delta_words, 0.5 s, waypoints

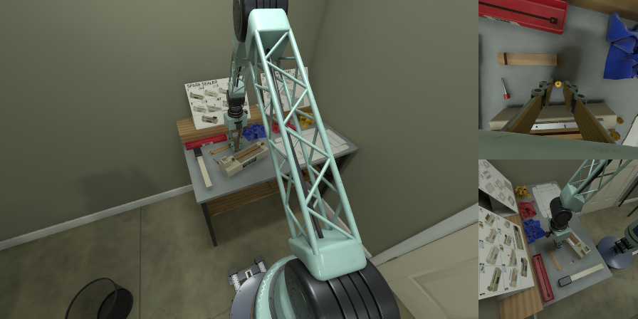R -23 745 867, 0 100 0, 90 0 43, 30. Camera 792, 0 71 70, 100 0 0

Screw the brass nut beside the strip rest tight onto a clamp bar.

R down 20 tipaway 0
